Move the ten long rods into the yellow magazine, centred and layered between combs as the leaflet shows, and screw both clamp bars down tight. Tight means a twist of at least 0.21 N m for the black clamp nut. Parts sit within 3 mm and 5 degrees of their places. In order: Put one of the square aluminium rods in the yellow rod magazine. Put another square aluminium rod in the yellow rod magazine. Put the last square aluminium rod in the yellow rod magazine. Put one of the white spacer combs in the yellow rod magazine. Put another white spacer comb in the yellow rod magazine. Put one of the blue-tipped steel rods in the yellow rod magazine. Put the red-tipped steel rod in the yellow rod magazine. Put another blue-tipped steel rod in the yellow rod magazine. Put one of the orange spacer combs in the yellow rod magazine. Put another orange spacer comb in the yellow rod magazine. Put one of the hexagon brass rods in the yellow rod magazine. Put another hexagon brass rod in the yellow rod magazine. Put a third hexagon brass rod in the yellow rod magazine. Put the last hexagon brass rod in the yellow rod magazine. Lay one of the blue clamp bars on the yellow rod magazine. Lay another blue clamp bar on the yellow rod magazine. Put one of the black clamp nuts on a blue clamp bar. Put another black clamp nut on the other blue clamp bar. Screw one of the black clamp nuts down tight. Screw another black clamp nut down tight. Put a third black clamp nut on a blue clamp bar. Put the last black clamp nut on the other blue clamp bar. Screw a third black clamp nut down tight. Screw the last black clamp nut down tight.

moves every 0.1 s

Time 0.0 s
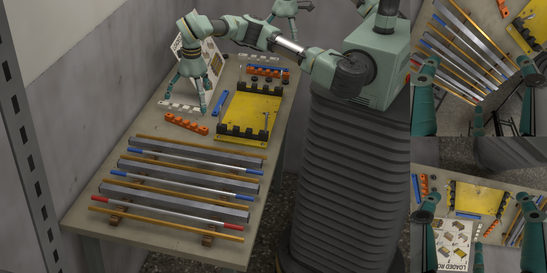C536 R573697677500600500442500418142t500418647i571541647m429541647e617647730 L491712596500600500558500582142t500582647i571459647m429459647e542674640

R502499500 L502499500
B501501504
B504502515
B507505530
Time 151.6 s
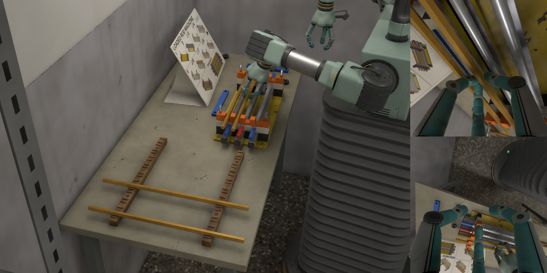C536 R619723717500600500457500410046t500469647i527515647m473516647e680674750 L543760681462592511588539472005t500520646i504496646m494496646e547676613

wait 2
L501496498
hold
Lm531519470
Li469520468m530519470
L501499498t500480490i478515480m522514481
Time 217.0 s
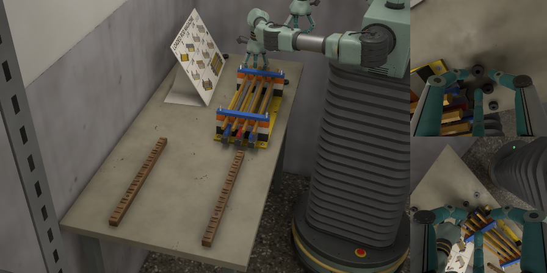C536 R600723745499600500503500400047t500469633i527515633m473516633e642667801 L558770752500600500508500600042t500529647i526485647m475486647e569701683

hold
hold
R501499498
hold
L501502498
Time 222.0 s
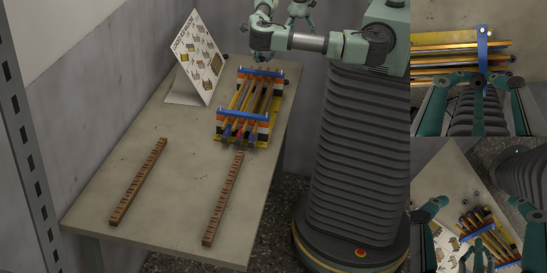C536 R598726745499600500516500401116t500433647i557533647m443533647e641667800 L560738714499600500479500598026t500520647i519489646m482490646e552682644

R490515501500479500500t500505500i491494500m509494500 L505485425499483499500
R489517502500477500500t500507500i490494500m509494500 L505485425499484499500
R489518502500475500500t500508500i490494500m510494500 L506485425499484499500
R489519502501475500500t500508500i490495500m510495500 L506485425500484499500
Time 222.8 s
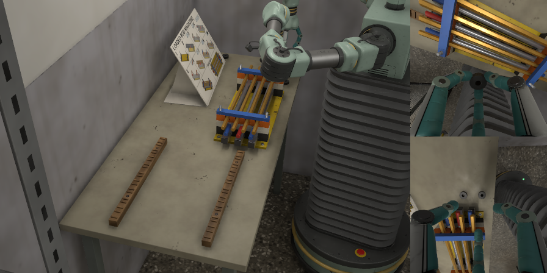C536 R589740747500600500570500428066t500451647i532518647m467519647e636673798 L563727659500600500441500581026t500520647i519489646m482490646e560680590

R489518502500475501500t500512499i495497499m505497499 L505487438499487500500
R489519503500475501500t500513499i497498499m504498499 L504490452499489500500
R488518503500475500500i499499500m501499500 L504492465499492499500
R488519504500475500500t500502499i494497499m506496499 L503494479499495499500
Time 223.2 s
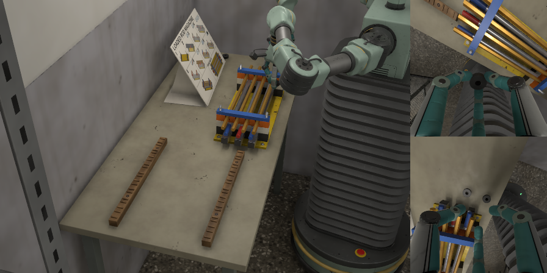C536 R585746747500600500587500451049t500464647i526515646m473515646e634676796 L564724641500600500431500572026t500520647i519489646m482490646e571680571

R488519503500475500500t500502500i499500500m501499500 L502496488499497500500
R489519503500475501500t500502500i499499500m502499500 L501497495
R489518503500475501500t500506499i496497498m504498498
R490518503500475501500t500501500i501500500m499501500
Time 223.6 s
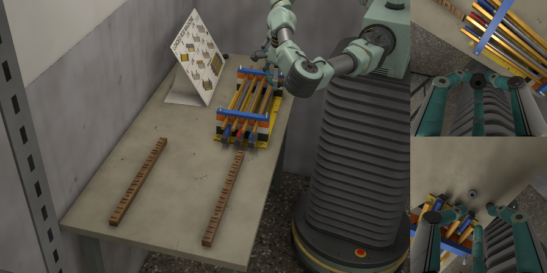C536 R579754748500600500599500485041t500469646i523513646m477513646e631679794 L564723636500600500428500570026t500520647i519489646m482490646e574680569

R490519503500476500500t500502499i497499499m502499499 L502499500
R491520502500478500500t500501501i503502501m497502501
R492521502500481500500t500501500i499500500m501499500
R494520501500486501500t500504499i495497498m505497498
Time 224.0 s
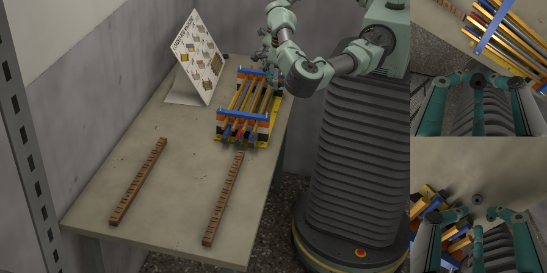C536 R575762749500600500599500514040t500471646i523513646m477513646e628683792 L564723636500600499428501570026t500520647i519489646m482490646e574680568

R496518501500490501500t500500501i502501501m498501501
R499515501t500499501
R500512501500497500500
R501507501
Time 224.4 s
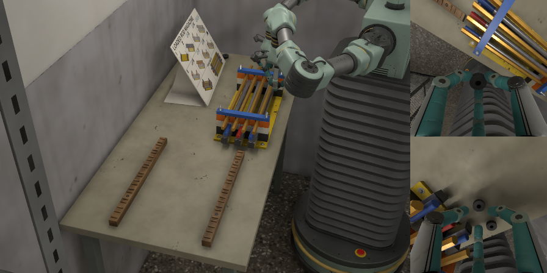C536 R574769749500600500597500523041t500471647i524514646m475514646e626687791 L564723636500600499428501570026t500520647i519489646m482490646e574680568

R501504500
hold
hold
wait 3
R502499501 L502498501
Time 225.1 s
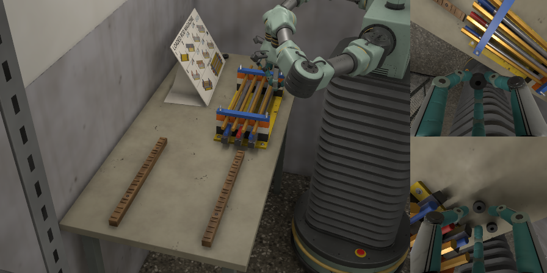C536 R574770749500600500597500523042t500471647i525514647m475514647e626688791 L564723636500600499428501570026t500520647i519489646m482490646e574680568

R502499502 L502498502
R502499502 Lm512508494
hold
hold
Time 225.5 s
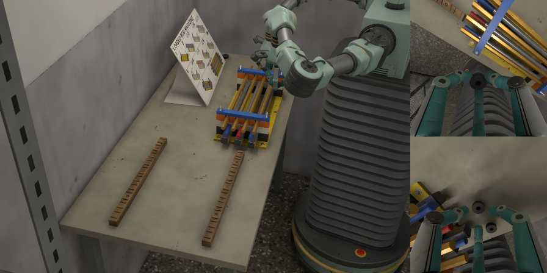C536 R574770750500600500597500523042t500471647i525514647m475514647e626688791 L564723636500600499428501570026t500520647i519489646m482490646e573680569

hold
R502509500
R503519499500500501500
R503526499
R502524500
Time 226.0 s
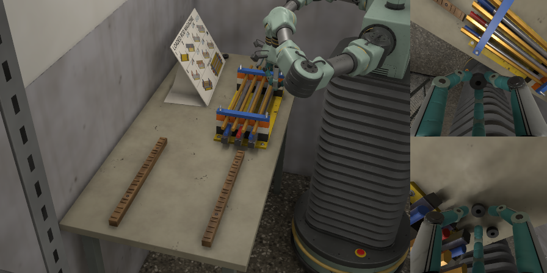C536 R574776749500600500597500523042t500471647i525514647m475514647e626691791 L564723636500600499428501570026t500520647i519489646m482490646e573680569

R502518501
R502511501t500504500i496498500m504498500
R502504500t500505500
R501501500t500505500i496497500m505498500
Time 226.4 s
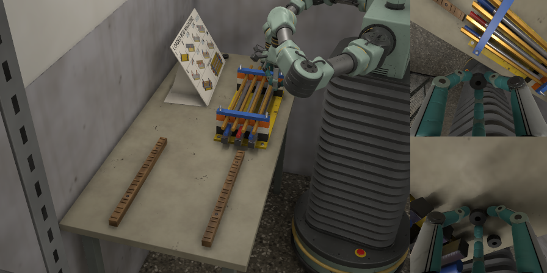C536 R574781750500600500597500523036t500474647i522513647m477513647e626695790 L564723636500600499428501570026t500520647i519489646m482490646e573680569

Rt500505500i496497500m504498500
Rt500505500i496497500m504497500
Rt500503500i495498500m504497500
Rt500501499i498499499m501499499
Rt500505498i493496497m506497497
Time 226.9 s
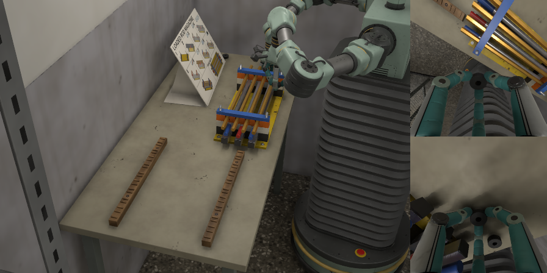C536 R574781750499600500597501523029t500477647i519511647m481511647e626695790 L564723636500600499428501570026t500520647i519489646m482490646e573680569

Rt500510496i489493494m511494494
Rt500512495i486492493m514492493
R502497500i486492493 L501499501500499500500
R502488500 L498500502500494500500
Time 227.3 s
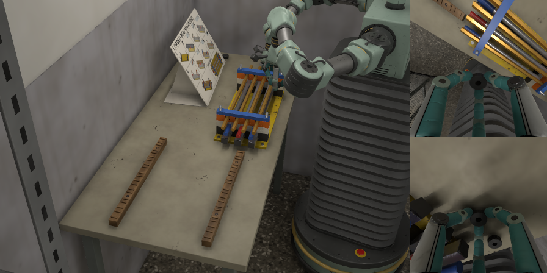C536 R574781749499600500597501523026t500479646i518511646m482511646e626695790 L564723636500600499428501569026t500520647i519489646m482490646e573680569

R501476501 L494501502500487500500m513506494
R500461501 L488502503500478500500
R499451502500498500500 L484503503500470500500
R489450505500488500500 L481505504500465501500
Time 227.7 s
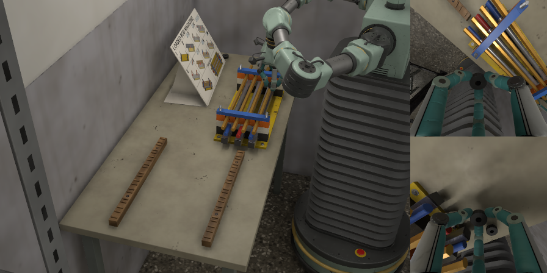C536 R574770750499600500597501524026t500479646i518511646m482511646e627687792 L560724637501600500413501550026t500520647i519489646m482490646e572681570

R477457510500478500500 L480505504500462501500
R468469514500469500500 L479505504500461501500
R465479515500466500500 L478505504500461501500
R466484513500465500500 L478506504500461501500
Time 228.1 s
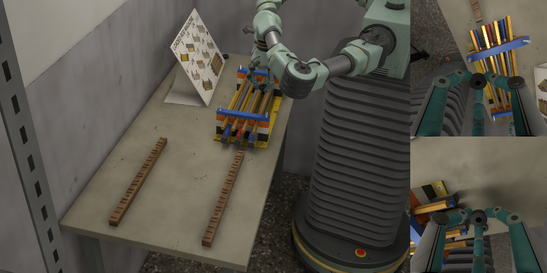C536 R564757754499600500584501555026t500479646i518511646m482511646e624679788 L552727638500600500400500503026t500520647i519489646m482490646e570683572

R468486510500464500500 L479505505500461501500
R471486506500464500500 L479505504500460500500
R473486502501464501500 L480505504500461500500
R476485497501464501500 L479505504500461501500
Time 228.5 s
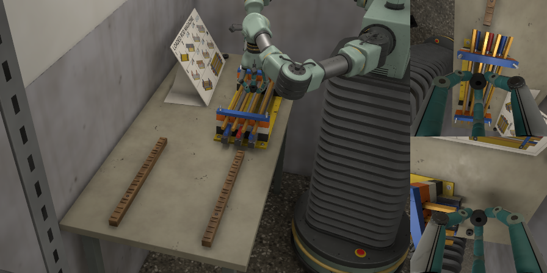C536 R552753757500600499551500586026t500479646i518511646m482511646e617677779 L543730640501600500411501454026t500520647i519489646m482490646e568686576

R479486493500464501500 L479506504500461501500
R482486489500464500500 L478505505500460501500
R485487486500464500500 L479505504500460500500
R487486482500464501500 L479505505500461500500
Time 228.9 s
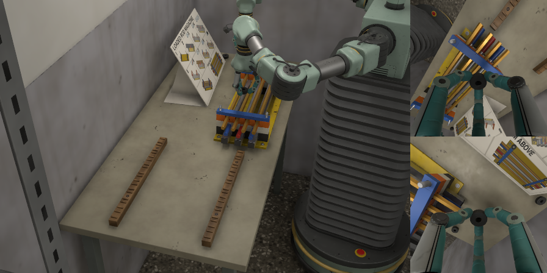C536 R544748753500600500508500600026t500479646i518510646m482511646e612675771 L535732642500600500445500417026t500520647i519489646m482490646e565689580

R490486478500465501500 L479505504500461501500
R493485473500465501500 L479506504499461501500
R496486469500464500500 L479505504500461501500
R498486466500464500500 L479505504500461500500
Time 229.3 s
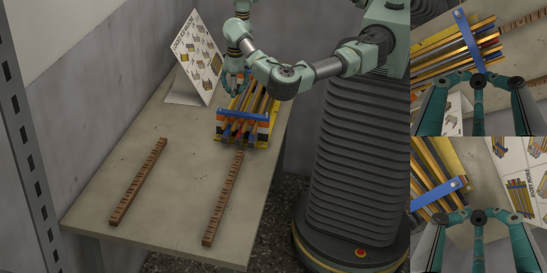C536 R540743744500600499463500593026t500479646i518510646m482511646e608673763 L526735643500600500492500400026t500520647i519489646m482490646e562692584

R500487464500465500500 L479505504500461500500
R502489465500469500500 L481507504500463500500m512507494
R503493469500474500500 L483509504500467501500
R503500477500481500500 L487511503500474501500
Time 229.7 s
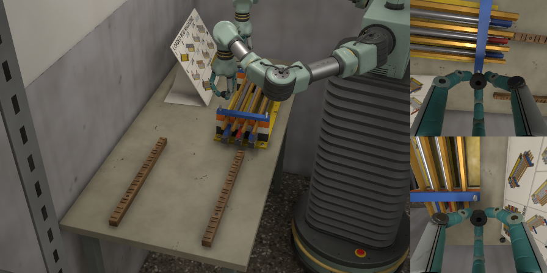C536 R539740731500600500429500571026t500479646i518510646m482511646e606670755 L518738644501600500538500408026t500520647i519489646m482490646e560695589

R503507485500487500500 L491514502500481501500
R503510492500493500500m512491495 L495512502500489501500
R503508497 L499509502
R502503500500499500500 L501504501
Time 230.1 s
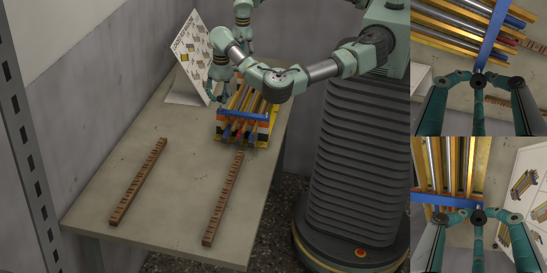C536 R539743727500600500421500562026t500479646i518511646m482511647e605672753 L515743645500600500554500416026t500520647i519489646m482490646e559699591

hold
hold
R503499500
L501498500
hold
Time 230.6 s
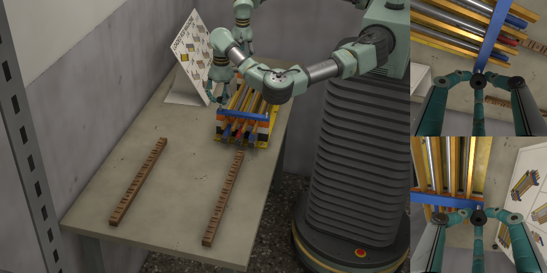C536 R540744727501600500421501561026t500479646i518511646m482510647e605673753 L515744645500600500554500416026t500520647i519489646m482490646e559699591

hold
hold
Rm513492493
hold
hold
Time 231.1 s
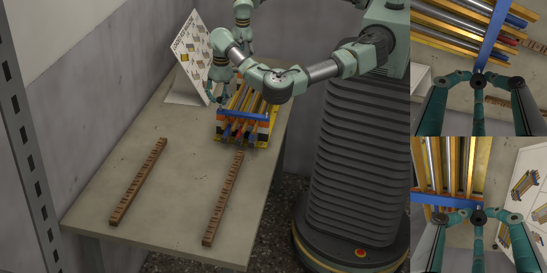C536 R540744727501600500421501561026t500479646i518510646m482511646e605673753 L515744645500600500554500416026t500520647i519489646m482490646e559699591

R503498501
hold
hold
Lt501488494
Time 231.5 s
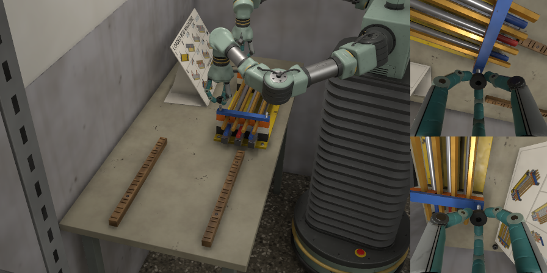C536 R540743727501600500421501561026t500479646i518510646m482511646e605672753 L515744645500600500554500416026t500520647i519489646m482490646e559699591

hold
hold
R502502500500500501500 L502501501
R502505500 L503504501
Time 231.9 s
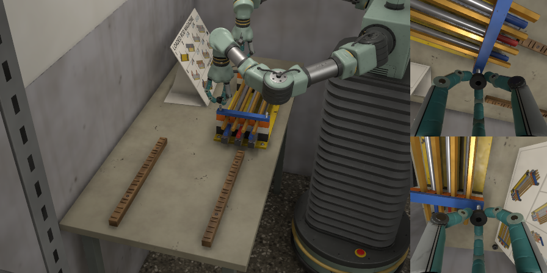C536 R540744727500600500421500561026t500479646i518510646m482511646e605672753 L515744645500600500554500416026t500520646i519489646m482490646e559699591

R502507500 L503506501
R502507500 L502506501
R502506500 L501505500
R503505500 L501505500
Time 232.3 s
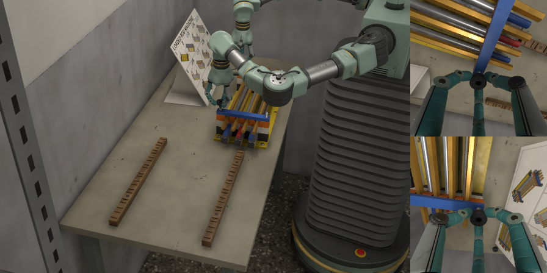C536 R540747727500600500421500561026t500479646i518510646m482511646e604674754 L515747645500600500554500416026t500520646i519489646m482490646e560701591

R503504500 L502504500
R503504501 L502503500
R502502501 L502501501
hold
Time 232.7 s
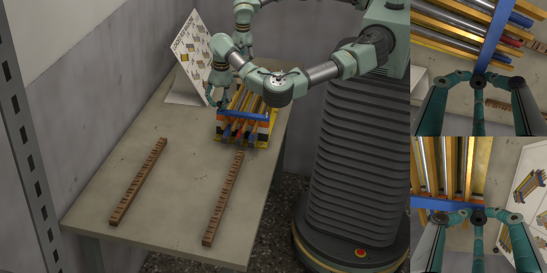C536 R540749727500600500421500561026t500479646i518510646m482511646e604676754 L515749645500600500554500416026t500520646i519489646m482490646e560702591

hold
L502498500
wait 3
R503502500 L502502500
R503506500 L502506500
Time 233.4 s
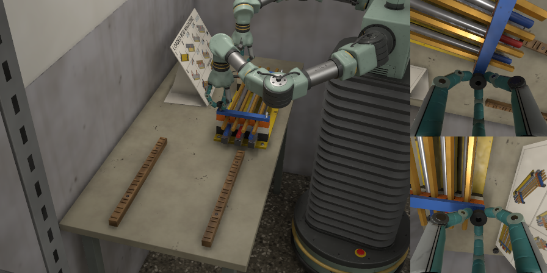C536 R540749726500600500421500561026t500479646i518510646m482511646e604676754 L516750645500600500554500416026t500520646i519489646m482490646e560702591

R503507500 L502507501
R502505500500504500500 L501505501500503500500
R502502500500523501500 L501502501500523500500
R502500500500545501500 L502500500500545500500
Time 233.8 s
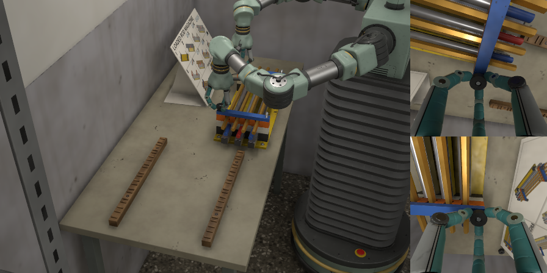C536 R540751727499600500432500573026t500479646i519510646m483511646e604677754 L515751645500600500540500408026t500520646i518489646m481490646e560703591

R502500500500560500500 L501500500500560500500
R502500500500564500500 L501500500500565500500
R502500500500565500500 L501500500500566500500
R502500501500565500500 L501500500500566500500
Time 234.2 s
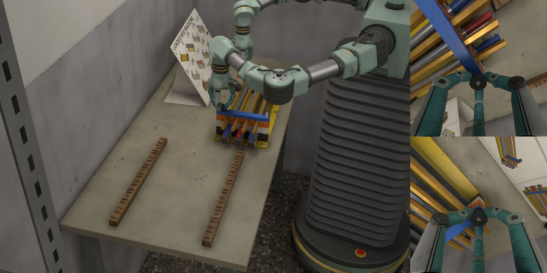C536 R540751726500600500506500600026t500479646i519510646m483511646e604678754 L515752645500600500461500408026t500520646i518488646m481490646e560699590

R501500501500565500500 L501500501500566500500
R501500501500565500500m511490493 L501500501500565501500
R502500501500566501500 L501500501500565501500
R502500501500566501500 L501500501500565501500
